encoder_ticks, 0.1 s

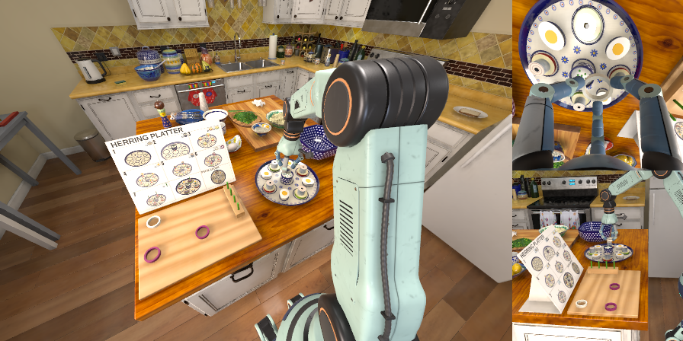R joints 23 20 95 4 59 -98, 454 -187 125, -1 1 -100, 28 96 1, 43, tips 0 -30 146, 26 15 146, -25 14 146. Torso joints 276. Base. Camera 45 172 616, 64 -33 -70, -47 -89 0
2305,2271,3125,2093,2721,930,43,0,-30,146,26,15,146,-25,14,146,276,0,0,2048

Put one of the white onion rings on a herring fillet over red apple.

2355,2324,3063,2095,2729,881,28,0,-27,145,21,12,145,-20,11,145,276,0,0,2048
